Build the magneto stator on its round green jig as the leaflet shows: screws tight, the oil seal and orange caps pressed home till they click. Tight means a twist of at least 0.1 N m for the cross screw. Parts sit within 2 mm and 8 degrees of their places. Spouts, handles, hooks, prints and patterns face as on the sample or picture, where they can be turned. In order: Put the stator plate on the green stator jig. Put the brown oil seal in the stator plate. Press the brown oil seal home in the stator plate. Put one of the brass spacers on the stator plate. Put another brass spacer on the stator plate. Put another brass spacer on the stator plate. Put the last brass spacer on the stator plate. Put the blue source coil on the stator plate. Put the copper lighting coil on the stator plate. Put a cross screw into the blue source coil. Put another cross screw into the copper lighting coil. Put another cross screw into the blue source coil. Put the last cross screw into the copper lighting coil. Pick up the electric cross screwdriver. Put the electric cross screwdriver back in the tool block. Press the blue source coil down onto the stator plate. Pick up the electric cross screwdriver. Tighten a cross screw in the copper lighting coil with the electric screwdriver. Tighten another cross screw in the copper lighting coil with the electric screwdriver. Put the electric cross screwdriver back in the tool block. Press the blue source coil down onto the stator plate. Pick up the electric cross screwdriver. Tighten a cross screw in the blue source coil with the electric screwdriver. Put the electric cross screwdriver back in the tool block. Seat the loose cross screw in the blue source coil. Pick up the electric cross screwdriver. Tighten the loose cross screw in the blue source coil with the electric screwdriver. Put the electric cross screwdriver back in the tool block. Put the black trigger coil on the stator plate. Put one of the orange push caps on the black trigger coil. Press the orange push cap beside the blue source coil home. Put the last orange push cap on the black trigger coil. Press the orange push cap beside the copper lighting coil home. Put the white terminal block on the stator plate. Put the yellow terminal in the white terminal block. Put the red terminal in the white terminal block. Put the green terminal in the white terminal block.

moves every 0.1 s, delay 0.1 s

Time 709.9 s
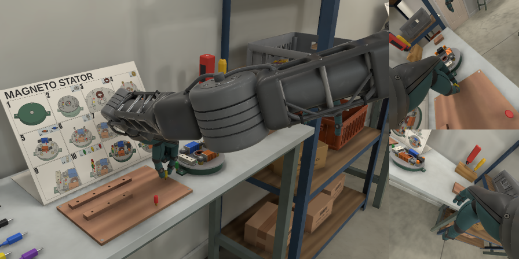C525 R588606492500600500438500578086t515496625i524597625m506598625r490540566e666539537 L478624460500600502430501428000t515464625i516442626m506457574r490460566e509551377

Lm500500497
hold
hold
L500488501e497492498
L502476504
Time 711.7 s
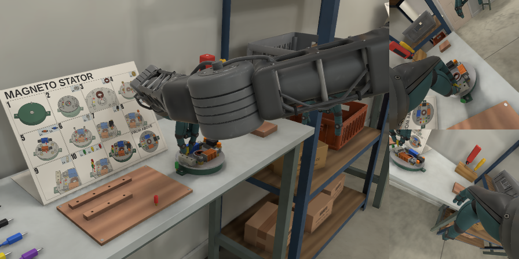C525 R588606492500600500438500578086t515496625i524597625m506598625r490540566e666539537 L492614476500600501432501427000t515464625i516442626m506456571r490460563e508548381

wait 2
L500501500500500498500
L500502501
L500503501501500498500
L500504500
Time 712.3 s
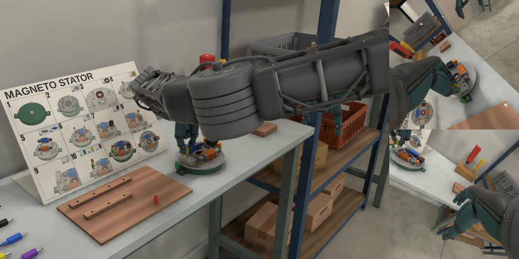C525 R588606492500600500438500578086t515496625i524597625m506598625r490540566e666539537 L492615477502600502432503427000t515464625i516442626m506456571r490460563e509549382

L500504499500500500500
L500504500
hold
hold
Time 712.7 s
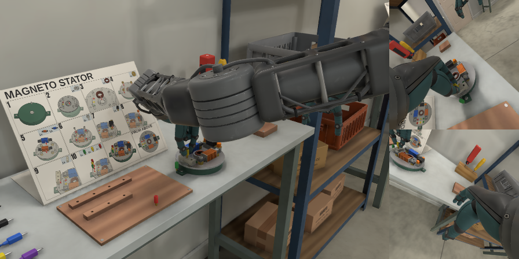C525 R588606492500600500438500578086t515496625i524597625m506598625r490540566e666539537 L492617476503600502432503427000t515464625i516442626m506456571r490460563e509550382

hold
Lt501490497i501508497r500499499
L500501500501500500500t503481493i503517493m500500498r500499498
L500502500t504472487i505525488m500500497r500500497
